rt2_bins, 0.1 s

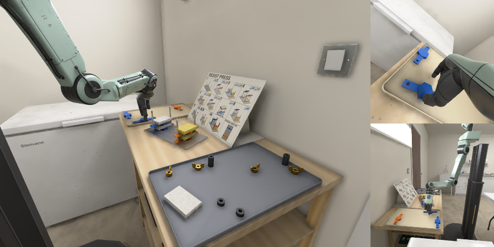R 438 414 34, 0 0 -100, 0 100 0, 38, tips 20 16 149, 20 96 150, 8 52 90, -13 48 80. Base. Camera 247 -593 373, 39 84 -37, 90 -42 -2

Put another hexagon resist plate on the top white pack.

0 128 128 130 127 125 128 172 128 128 128 128 128 128 128 128 128 128 128 128 128 128 128
